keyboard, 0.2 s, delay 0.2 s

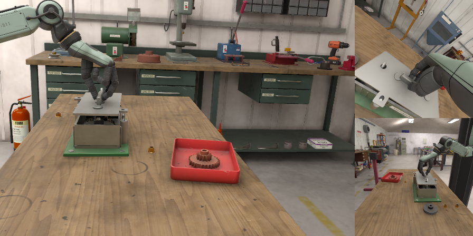R -221 229 1068, 7 100 0, 99 -7 15, 7, tips 20 43 149, 31 69 150, 6 68 150, -13 52 67. Base. Camera 364, 1 26 96, 100 -6 0

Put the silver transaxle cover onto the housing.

> f4 w1 x7
